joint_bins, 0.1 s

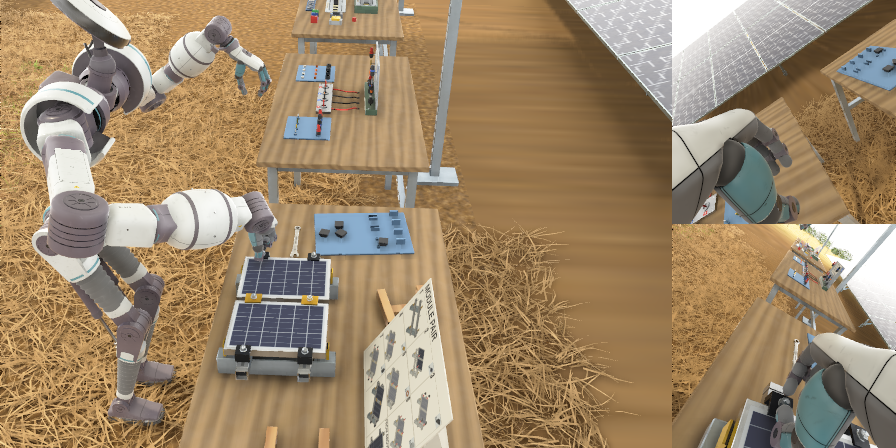R joints 115 70 -112 113 114 -46 -53, 578 -268 116, 1 0 -100, 17 99 0, 6, tips 24 40 134, 27 77 136, 9 55 92. L joints 4 56 49 133 69 -97 14, 444 524 291, 0 1 -100, -100 0 0, 40, tips 21 -28 153, 33 -89 155, 9 -88 155. Torso joints 504. Base. Camera 807 -1739 1232, -1 83 -56, 100 3 2

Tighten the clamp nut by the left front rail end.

125 120 133 119 139 107 94 13 128 128 128 128 128 128 128 128 128 128 128 128 128 128 128 128 85 128 128 128 128 128 128 128 128 128 128 128 128 128
